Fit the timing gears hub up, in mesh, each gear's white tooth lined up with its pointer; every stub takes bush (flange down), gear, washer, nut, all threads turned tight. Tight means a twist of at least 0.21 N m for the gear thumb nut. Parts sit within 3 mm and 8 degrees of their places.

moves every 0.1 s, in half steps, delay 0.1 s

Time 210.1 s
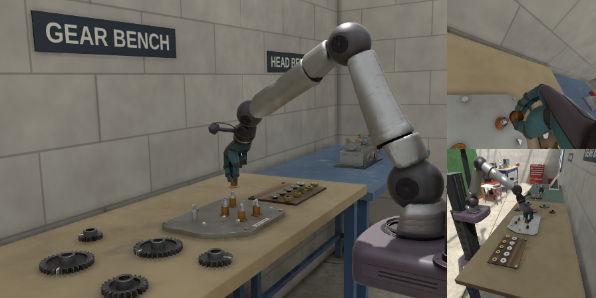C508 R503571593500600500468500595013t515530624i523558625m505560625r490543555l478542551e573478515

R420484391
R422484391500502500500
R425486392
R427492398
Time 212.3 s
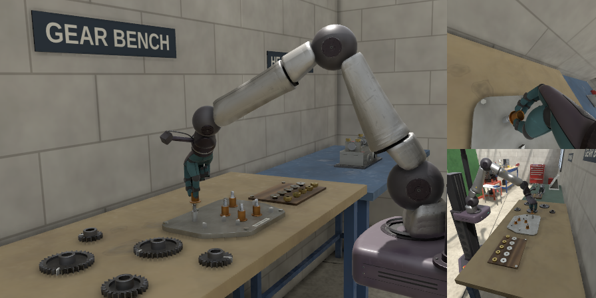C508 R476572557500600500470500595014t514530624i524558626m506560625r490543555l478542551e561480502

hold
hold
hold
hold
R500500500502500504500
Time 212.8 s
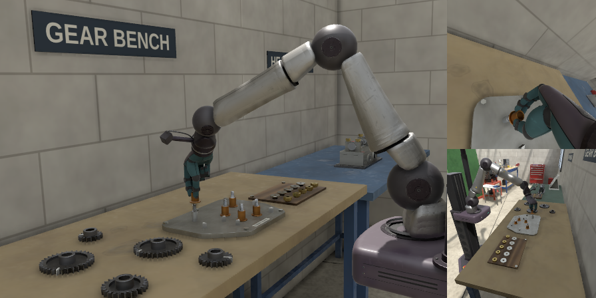C508 R476572557500600500470500595014t514530624i524557626m507561626r490543555l478542551e561480502

R498504500505500505500t502513497i499494498m499492497
R498522500t502513496
R500542500504500502500t502514496m499492496
R500556500i498493498
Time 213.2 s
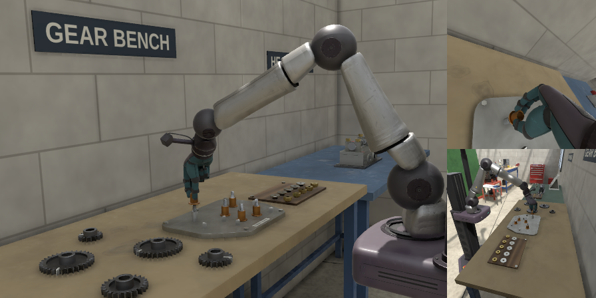C508 R475574557498600502470497595014t515530624i524557626m506560626r490543555l478542551e560481502

R502558500
R502550500t501512497i498494498m500494498
R504540500
R502524500
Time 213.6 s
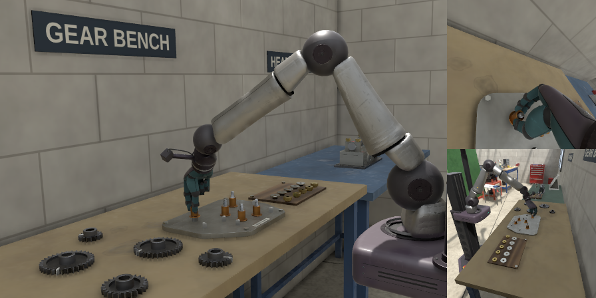C508 R475584557498600503470496595014t515530624i523557626m506560625r490543555l478542551e555483501

hold
hold
hold
R502496502t501510497i499495498m500494497
R502492502t500503499i500498499m500498499
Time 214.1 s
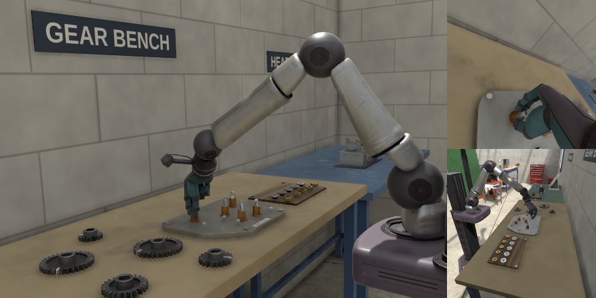C508 R475586557498600503470496595014t515530624i523558626m506560626r490543555l478542551e554485501

R502476500t500499500i500501500m500501500
R504458498t500497500i500503500m500504500
R505442491t500496500i500505500m500505500
R510438479t500485500i500520500m500516500r500498504l500499504
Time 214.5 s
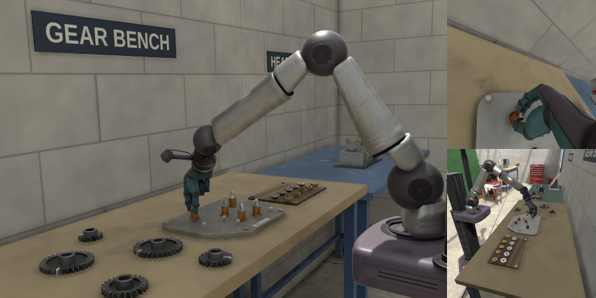C508 R475582557498600503470496595019t515527624i523560626m506563625r490543555l478542551e555484501

R516452446498496500500t500484500i500522500m500518500l500499503
R523472411498492498500t500489500r500498507l501498506
R530492382498488498500r500500504l500499503e547472468
R534504367498486498500i500501500r500500504l500500503
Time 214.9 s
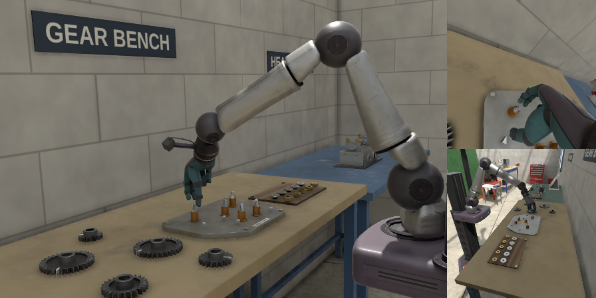C508 R477575547498600503467497594055t514512624i523582626m506581626r490541562l478540556e562479498

R538510362498484498500l500500502
R538512360498484498500r500500502
R537514358498484498500r500500502
R535514359498486498500l501500501
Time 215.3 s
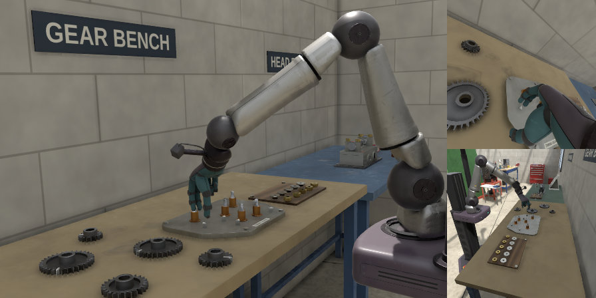C508 R483577524499600502459498591056t514511624i523582626m506582626r490541565l478540558e569475492

R536514363498486498500r500499501
R534516367498486498500
R530522386
R525528406498494498500
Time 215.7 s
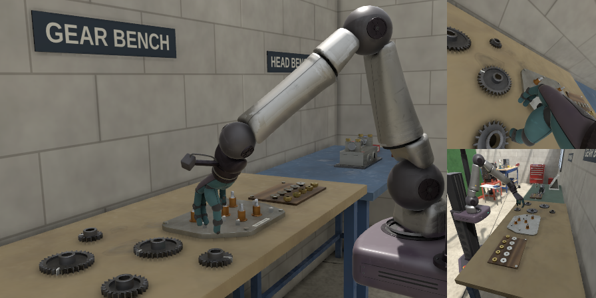C508 R488579501499600501452499588056t514511624i523582626m506582626r490540566l479540559e574474487

R517530440
R512528466
R507518487
R503510496
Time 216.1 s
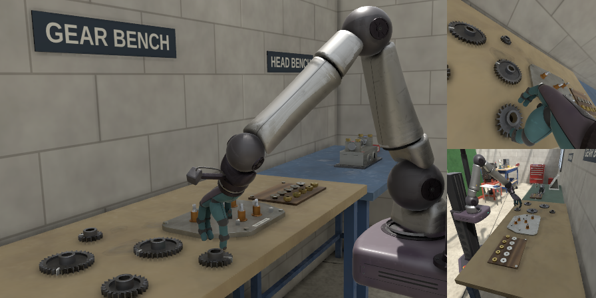C508 R491584491500600500450500587056t514511624i523582626m506582626r490540566l479540559e572474484

hold
hold
hold
R502510500t501505500i500496500m500495500
R502522500
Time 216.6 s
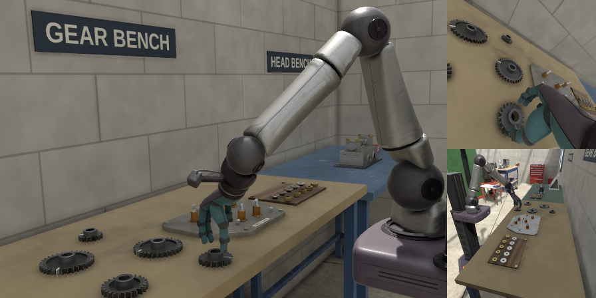C508 R491585490500600500450500587055t515511624i523582626m506582626r490540566l479540559e572475484

R502528500t500505500i500495500m500495500
R502524502t500504500i500495500m500495500
Rt500504500i500494500m500495500
R502506500t500504500i500494500m500495500
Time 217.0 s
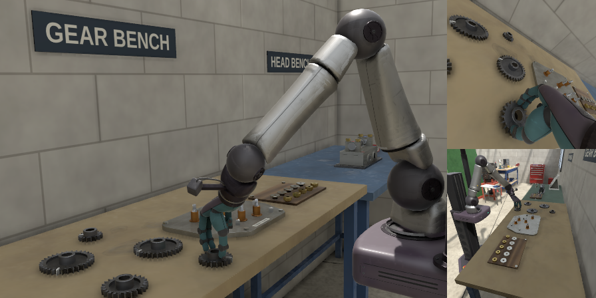C508 R491589491500600500450500587042t515518625i523575626m506574626r490540566l479540559e569476483

Rt500504500i500494500m500495500
Rt500504500i500493500m500495500
Rt500505500i500493500m500494500
Rt500505500i500499500m500500499
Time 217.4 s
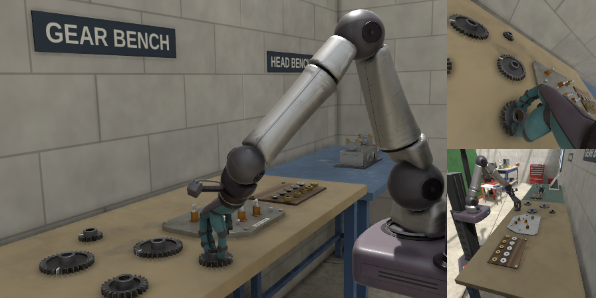C508 R491590490500600500450500587032t515522625i524568626m506569626r490540566l479540559e568476483

Rt501512498i499493498m500495498r500500499
Rt502524492i498487495m500489495r500500497l500500497
Rt503533487i498481493m499483493
R504496502r500500497
R505482505t503533488i497481494m500483494r500500497l501501498
R508466513500498502500r500500497l501501498
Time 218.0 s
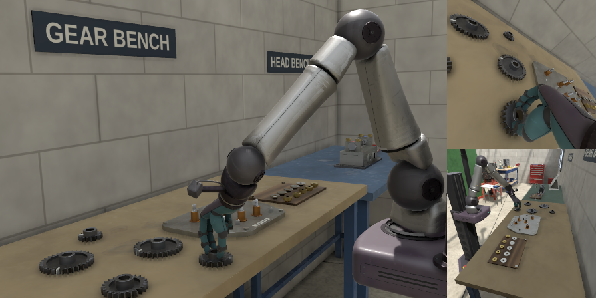C508 R491590490500600500450500587027t515525624i524566625m505567625r490540562l479540556e568476483

R517450538500492502500r500500497l500501498
R529444569500484500500
R540448598500476500500t504533487r500501497l500500498
R546456615500468500500
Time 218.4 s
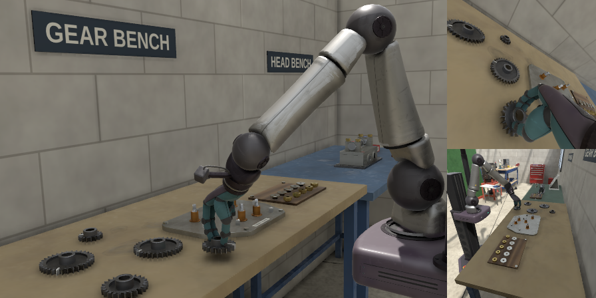C508 R493583497500600500446500584027t515524624i524566626m507567625r490540559l479541554e575473486

R549462623500464500500l500501498
R551466623500462500500r499501499
R549468619500464502500
R548470613500466502500
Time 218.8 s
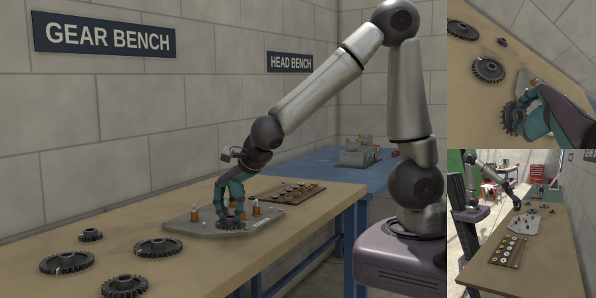C508 R501577517501600499430501571027t515525624i524566626m507567625r490541557l478542552e589470491

R543472604502468502500r500501499l500500499
R540474594502470500500
R535474588502474500500
R532474585502474500500e512500515
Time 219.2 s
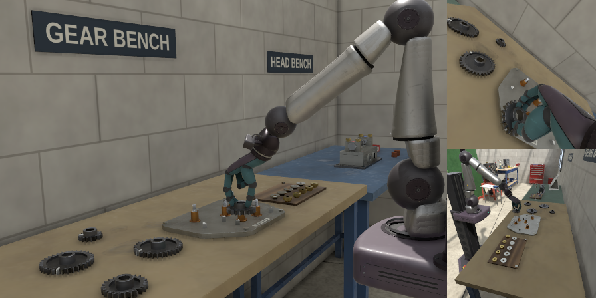C508 R508573534500600499418501558027t515525624i524566626m507567625r490542556l478542551e597469492

R534476584502474502500e511502521
R537476588502472500500e505502526
R543474604500470502500
R544472614500468502500
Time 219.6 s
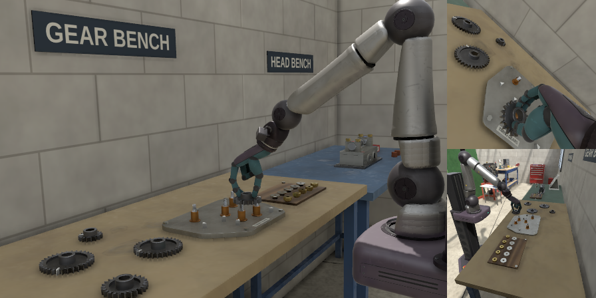C508 R513570548501600500411501546027t516525624i524566626m507567625r490542556l478542551e598469495

R538486598500474502500
R532502581502482502500
R525518553
R516524528
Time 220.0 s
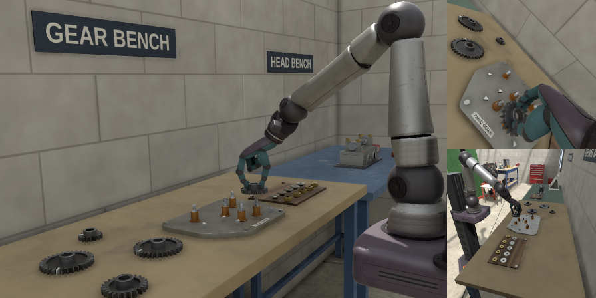C508 R519569564500600500406500533027t516525624i524566626m507567625r490542556l478542551e597470502

R507518509
R504510500500500500500
hold
R502498500
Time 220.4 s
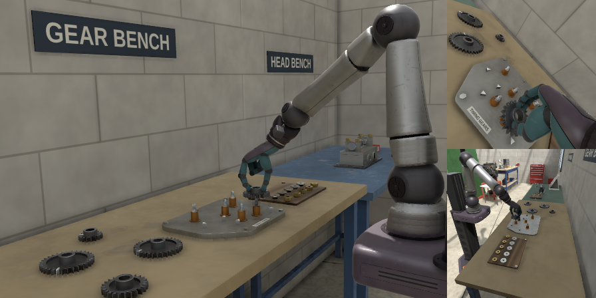C508 R520572566500600500405500533027t516525624i524566626m507567625r490542556l478542551e596471506

hold
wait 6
R502500498502500500500
R502508498504498502500
R502520498
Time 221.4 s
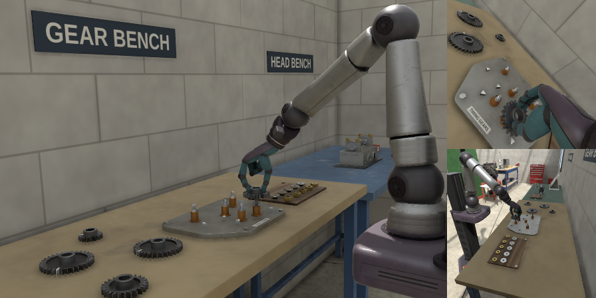C508 R520573566500600501405500533027t516525624i524566626m507567625r490542556l478542551e596471506

R502532498
R502542500
R502546500
R502542500
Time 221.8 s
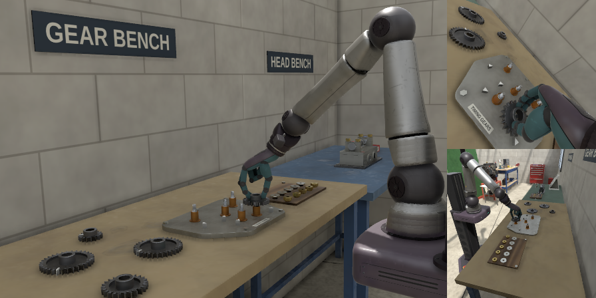C508 R520578566499600502405499532027t516525624i524566626m507567625r490542556l478542551e595471509

R502536498
R504530498
R502524498
R502514500
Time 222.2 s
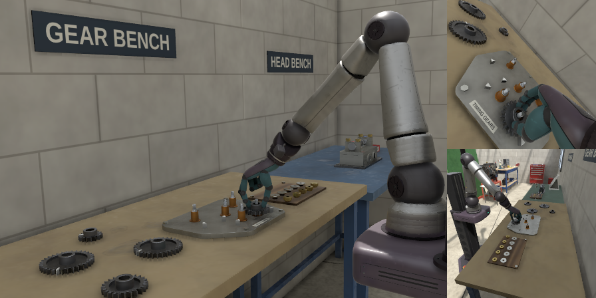C508 R520585566499600502405499532027t516525624i524566626m507567625r490542556l478542551e594473514

R502508500
hold
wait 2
R502498500t502517496i499490498m499491497
R502496500t500500501i500499500m500499500
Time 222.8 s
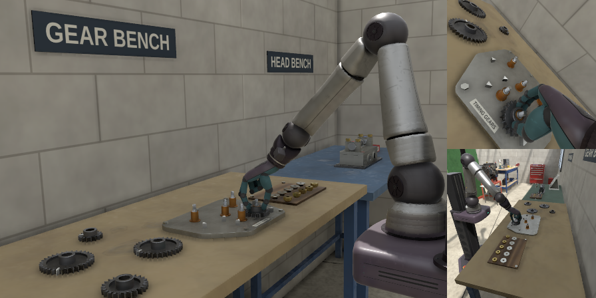C508 R520586566499600502405498532027t516525624i524566626m507567625r490542556l478542551e594473516

R502484500t500498500i500502500m500502500
R502472500t500497500i499504500m501504500
R502450500t500493499i499509499m500508499r500499502l500499501
R502436500498500498500t500495499r500497503l501497503
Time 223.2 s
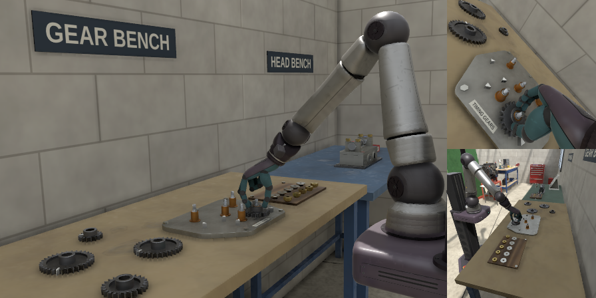C508 R520583566499600502405499532034t516521624i524570626m507570626r490542556l478542551e594473514

R502432498t499498500i500504500r500499506l500499504
R502440498496500498500m500501500r500499504l501499503
R502454500i500499500r500500503l500501504
R502468500t500501500r500500502l501499504
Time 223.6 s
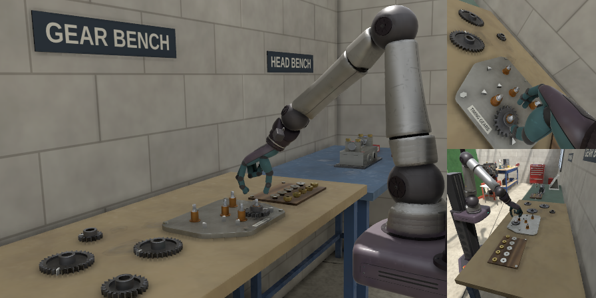C508 R520573566500600501405500532044t515517624i524576626m507576625r490540562l478540555e595471507

Rr500500502l501499504
Rr500500502
R502496500r500500502l500500501
Rr500500502
hold
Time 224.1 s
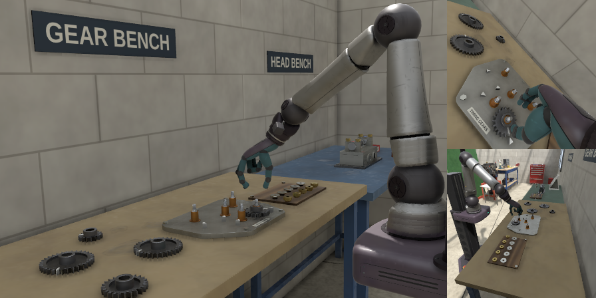C508 R520570566500600500405500532043t515518624i523575625m507576625r490540565l479539559e596470505

hold
R502500500 B500504500
B499516500
B497532500
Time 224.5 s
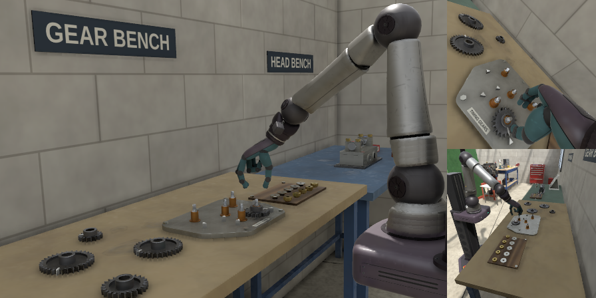C508 R520570565500600500405500532042t515518624i523575625m507576625r490540566l479539560e596470504

B496545500
B495548500
B496541500
B497526500
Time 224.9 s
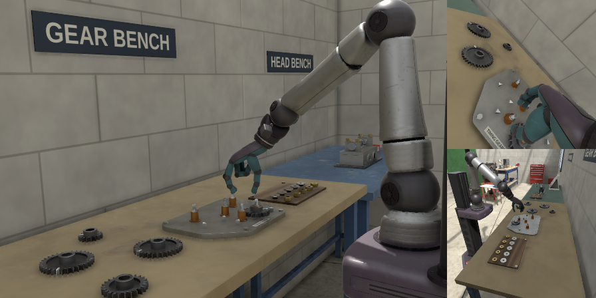C508 R509570549500600500405500532042t515518624i523575625m507576625r490540566l479539560e587470491

hold
hold
hold
hold
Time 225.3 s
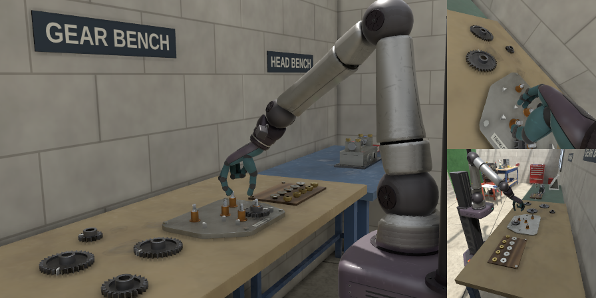C508 R508570547500600500405500532042t515518624i523575625m507576625r490540566l479539560e583470485

hold
hold
hold
hold
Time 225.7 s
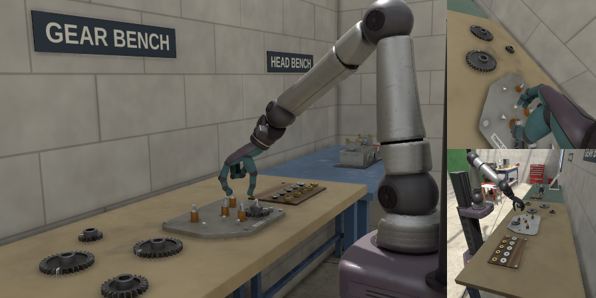C508 R507570546500600500405500532042t515518624i523575625m507576625r490540566l479539560e584470485

R486500498t500494500i500507500m500506500
R463502496
R429506493t500495500
R402510490
R382512488
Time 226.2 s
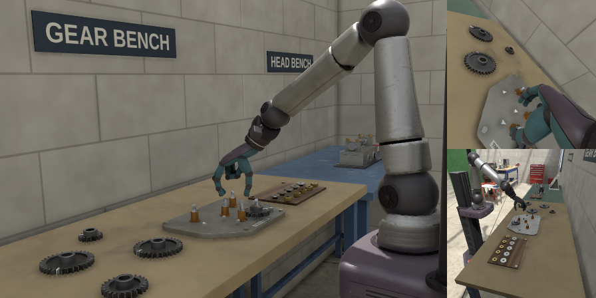C508 R502570546500600500405500532054t515513624i523581625m507582625r490540566l479539560e581471488

R372512487
R367512486500502502500
R365512486
R365512486
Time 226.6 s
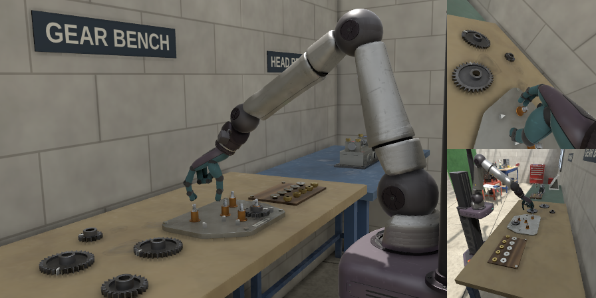C508 R481573544500600500405500532055t515512624i523582625m507582625r490540566l479539560e570475495

R365512486
R367512486502502500500
R367512486
R367512486
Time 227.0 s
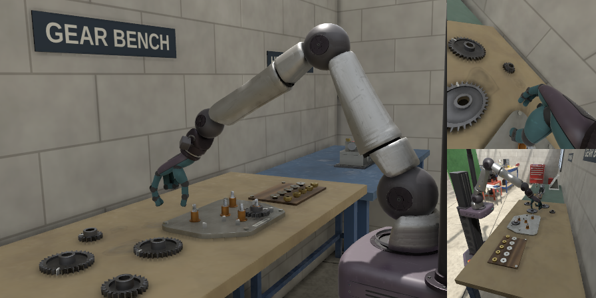C508 R458575542500600500405500533055t515512624i523582625m507582625r490540566l479539560e553481497

R367512486500502502500
R367512486
R368512488
R372514487
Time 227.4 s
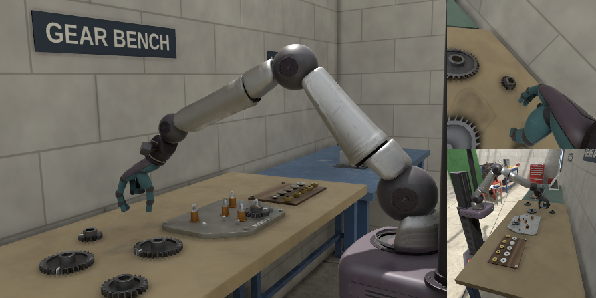C508 R436577540501600500406501534055t515512624i523582625m507582625r490540566l479539560e536492497

R378516489
R396520490
R418526492
R449528496
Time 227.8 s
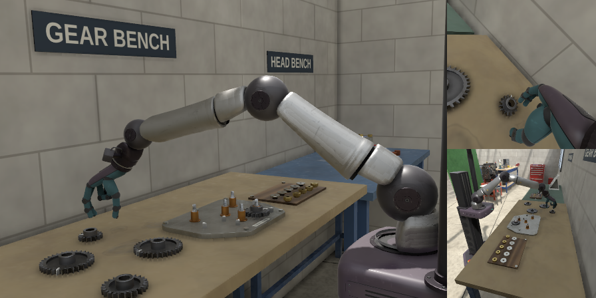C508 R415580538501600500406501534055t515512624i523582625m507582625r490540566l479539560e521509497

R473524497
R490516499
hold
hold
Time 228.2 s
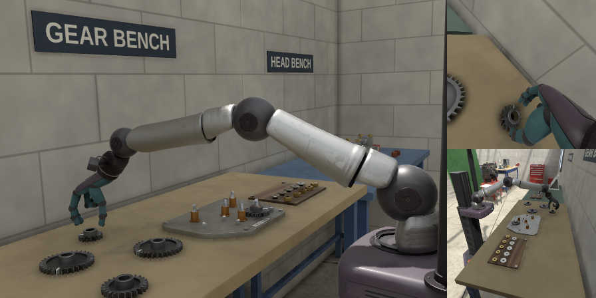C508 R408585537500600500406500534055t515512624i523582625m507582625r490540566l479539560e516518498

R502498500
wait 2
R504508500t500506500i500495500m500495500
R504520500
R504526500t500506500i500495500m500495500
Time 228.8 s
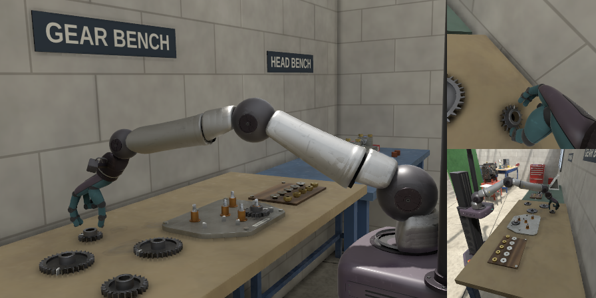C508 R407585537500600500406500534052t515513624i523581625m507581625r490540566l479539560e516519498

R502524500t500504500i500495500m500495500
R502514500t500504500i500495500m500495500
Rt500503500i500495500m500495500
Rt500504500i500495500m500495500
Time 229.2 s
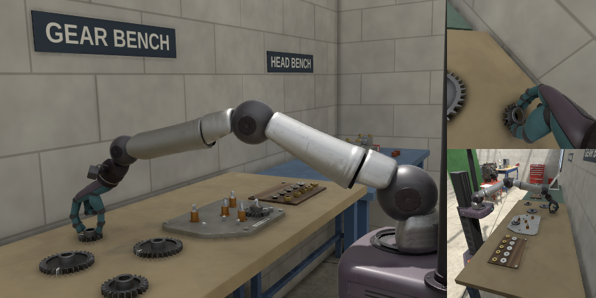C508 R407590537500600500406500534039t515520624i523574625m507574625r490540566l479539560e515520498

Rt500504500i500495500m500495500
R504498502t500504500i500495500m500495500
Rt500500499i500499500m500499500
Rt501513497i499495498m499495498r500500499l500500499
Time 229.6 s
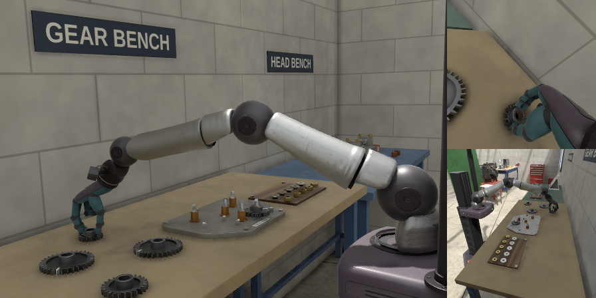C508 R407590537500600500406500534031t515522624i524568626m507569626r490540566l479539560e515520498

R504496502t502525493i499489497m499489496r500500497l501500497
R508480501t503534488i498484495m499485494
R516464502t503532488r500500497l501501497
R545448509500490500500t503532488i498482494m500483493r500500497
R578446515500480500500r500500497l500500498
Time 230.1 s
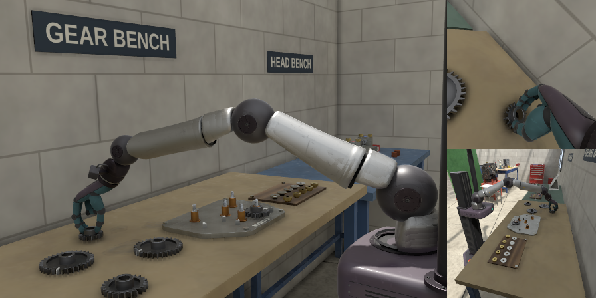C508 R408588537500600500406500534027t515526624i524568625m506568625r490540563l479539556e516518498

R605452520500468500500r500500497l500500498
R615462518500458500500
R619470518500452500500r500501497l500501498
R619474518500450500500
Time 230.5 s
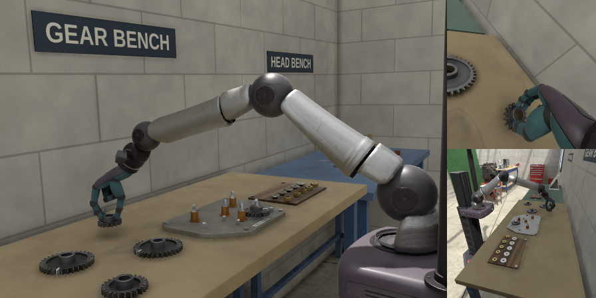C508 R422581540500600500402500519027t515526624i525567625m507568625r490540559l479540554e528504504

R619474518500450500500
R617474518500450500500r500501499l500501499
R617474520498450500500
R617476520498450500500
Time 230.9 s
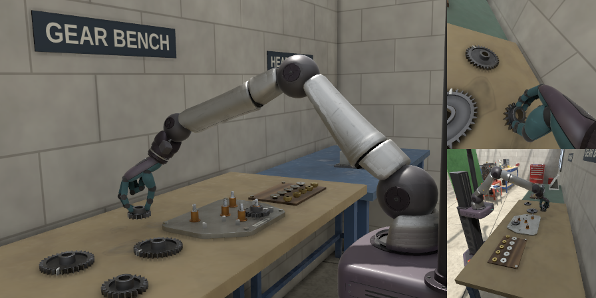C508 R442577543500600501400500491027t515526624i525567625m507568625r490541557l478541552e545495514

R619476522498452500500r499501499l500501499
R619476520498452500500e570484526
R619476520498450498500e565486520
R617476520500450498500
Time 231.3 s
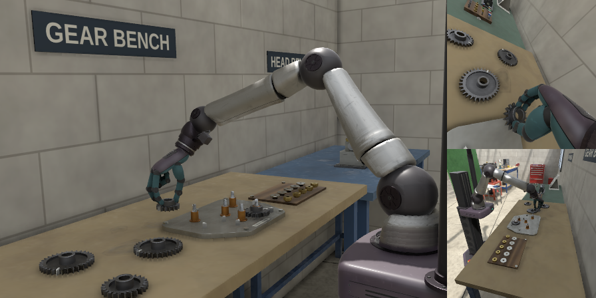C508 R461573546499600501407500464027t515526624i525567625m507568625r490542556l478542551e559491520

R617476522500450498500
R617476522500450500500
R619476522498450498500
R619476520498452498500
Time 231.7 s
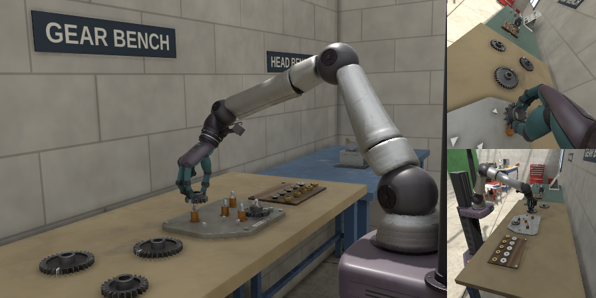C508 R480570550499600501421500439027t515526624i525567625m507568625r490542556l478542551e569488522

R617480520498454498500
R613486519498460498500
R595504517500470498500
R570522512
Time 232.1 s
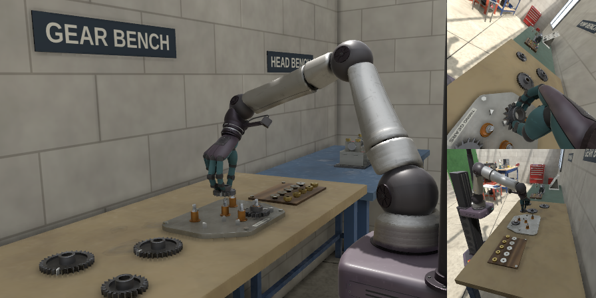C508 R500567553499600501440500420027t515526624i525567625m507568625r490542556l478542551e578487523

R541532507500492498500
R521532504
R508520501
hold
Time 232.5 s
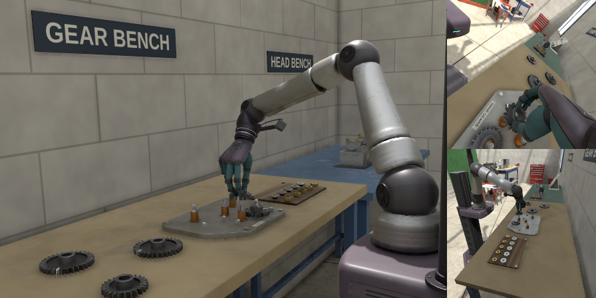C508 R509571555500600501446500416027t515526624i525567625m507568625r490542556l478542551e581488524

hold
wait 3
R500498496
Rt504532488i496482495r500501500
hold
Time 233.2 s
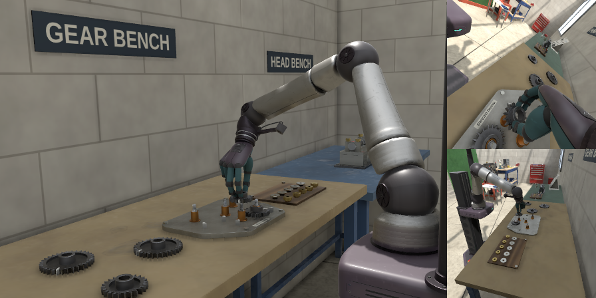C508 R509573555500600500446501416027t515526624i525567625m507568625r490542556l478542551e581488525

hold
hold
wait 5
R502500502498498498500
R500506504496496497500
